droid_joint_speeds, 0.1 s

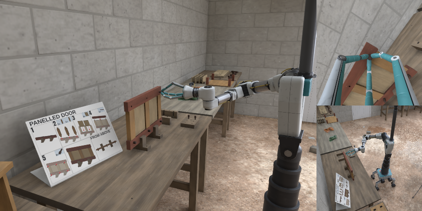R joints 71 37 -88 111 -19 -64 -87, 749 -19 1096, 98 19 -7, -7 -2 -100, 7, tips 0 -8 198, 10 6 198, -8 5 198. Torso joints 328. Base. Camera -79 1221 1439, 55 -79 -28, -82 -57 0

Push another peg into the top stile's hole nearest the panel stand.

[0.01, -0.04, 0.01, -0.08, 0.01, 0.05, 0.01, 0.84, 0.000, 0.015, -0.004, -0.009, -0.006, -0.009, 0.015, -0.009, -0.010, 0.000, 0.000, 0.000, 0.00]
